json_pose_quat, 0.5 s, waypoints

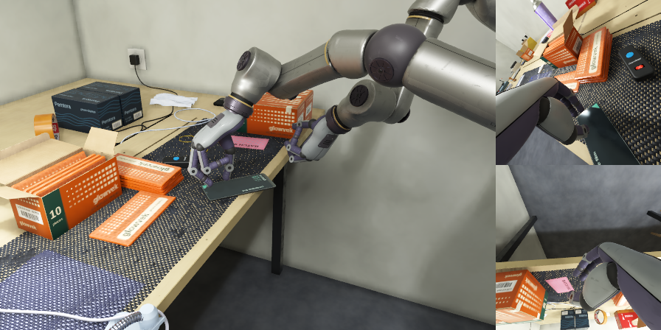R 626 -57 73, 88 -46 -12, 6 37 -93, 30, tips 16 28 137, 25 74 138, 5 75 138, -11 31 88. L 711 171 41, -14 2 -99, -63 -77 8, 26, tips 16 -30 137, 24 -73 138, 5 -72 138, -11 -31 88. Camera 255 823 469, 45 -77 -45, -87 -50 0
{"right": {"position": [0.626, -0.057, 0.073], "rotation": [0.439, -0.267, 0.700, -0.496], "gripper": 0.030, "thumb": [0.016, 0.028, 0.137], "index": [0.025, 0.074, 0.138], "middle": [0.005, 0.075, 0.138], "ring": [-0.011, 0.031, 0.088]}, "left": {"position": [0.711, 0.171, 0.041], "rotation": [0.015, 0.938, -0.338, -0.072], "gripper": 0.026, "thumb": [0.016, -0.030, 0.137], "index": [0.024, -0.073, 0.138], "middle": [0.005, -0.072, 0.138], "ring": [-0.011, -0.031, 0.088]}}

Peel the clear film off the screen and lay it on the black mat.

{"right": {"position": [0.599, 0.036, 0.025], "rotation": [0.518, -0.482, 0.523, -0.475], "index": [0.024, 0.075, 0.138], "middle": [0.005, 0.075, 0.137]}, "left": {"position": [0.711, 0.172, 0.041], "thumb": [0.016, -0.031, 0.137], "ring": [-0.011, -0.031, 0.089]}}
